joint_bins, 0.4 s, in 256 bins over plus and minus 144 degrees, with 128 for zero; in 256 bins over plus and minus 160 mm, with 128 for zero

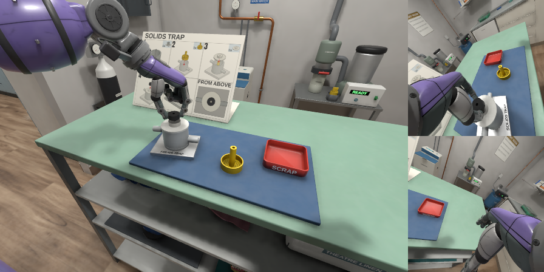R joints 162 49 -77 131 -81 115 -77, 388 -161 217, 0 0 -100, 91 -42 0, 96, tips 15 -12 123, 21 106 124, 4 106 125, -13 107 122. L joints -18 118 63 94 120 -60 -23, 556 259 116, -1 0 -100, -67 74 0, 13, tips 14 -27 124, 16 -67 125, 6 -44 64, -10 -42 57. Torso joints 284. Head 22 34. Camera 205 33 324, 77 31 -56, 38 -93 0

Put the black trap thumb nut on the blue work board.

128 128 128 128 128 128 128 255 128 128 128 128 128 128 128 128 128 128 128 128 138 131 119 140 102 127 184 0 128 128 128 128 128 128 128 128 128 128 128 127 128 128 128
